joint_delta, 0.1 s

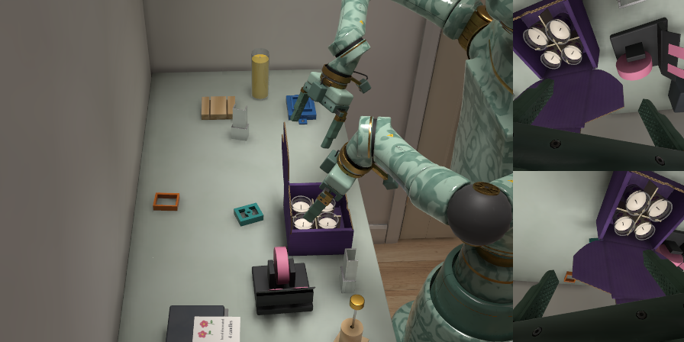R joints 115 42 -107 121 -123 74 -147, 482 -115 214, 38 21 -90, -49 87 0, 110. L joints 118 41 -110 120 99 -71 71, 487 116 214, 37 -21 -90, 52 85 1, 110. Torso joints 323. Base. Camera 686 1130 1170, -5 -76 -65, -100 6 0

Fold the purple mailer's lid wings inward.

R494495499486501494494500 L492495500487496504492500 B500500500
